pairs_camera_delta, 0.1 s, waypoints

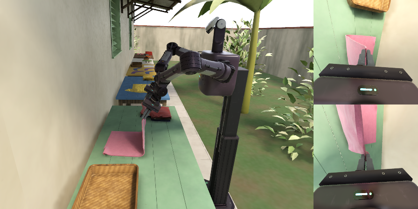R -91 -32 1552, -52 81 28, -85 -48 -21, 4. L -82 79 1255, -52 81 28, -85 -48 -21, 4. Base. Camera 1625, 3 -94 -35

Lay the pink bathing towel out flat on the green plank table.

R: position x=+32 y=+32 z=+14 rotation rx=-0.1 ry=+0.6 rz=-1.5 grip=-4 | L: position x=+33 y=+33 z=+14 rotation rx=+0.2 ry=+1.5 rz=-4.1 grip=+2 | base forward=+0 left=+0 turn_left=+0.0
